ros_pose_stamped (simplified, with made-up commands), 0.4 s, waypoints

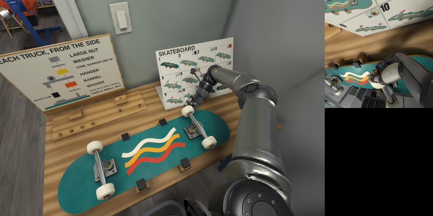R 457 -310 104, -32 95 -8, 0 -8 -100, 12, tips 13 22 105, 13 57 105, 5 37 62, -8 34 56. Base. Head -25 52. Camera 119 -34 636, 56 -26 -79, -42 -91 0
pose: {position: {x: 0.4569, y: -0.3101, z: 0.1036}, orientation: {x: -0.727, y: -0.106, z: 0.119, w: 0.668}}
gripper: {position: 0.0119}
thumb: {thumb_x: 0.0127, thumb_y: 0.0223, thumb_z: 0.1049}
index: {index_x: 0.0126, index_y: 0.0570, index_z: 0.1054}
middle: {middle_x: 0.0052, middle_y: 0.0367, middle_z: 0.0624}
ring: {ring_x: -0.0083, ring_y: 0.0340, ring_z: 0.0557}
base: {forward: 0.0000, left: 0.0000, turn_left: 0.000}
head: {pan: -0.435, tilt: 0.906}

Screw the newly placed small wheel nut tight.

pose: {position: {x: 0.4569, y: -0.3107, z: 0.1031}, orientation: {x: -0.736, y: -0.104, z: 0.122, w: 0.657}}
gripper: {position: 0.0004}
thumb: {thumb_x: 0.0127, thumb_y: 0.0286, thumb_z: 0.1044}
index: {index_x: 0.0137, index_y: 0.0488, index_z: 0.1054}
middle: {middle_x: 0.0051, middle_y: 0.0368, middle_z: 0.0627}
ring: {ring_x: -0.0083, ring_y: 0.0343, ring_z: 0.0560}
base: {forward: 0.0000, left: 0.0002, turn_left: 0.000}
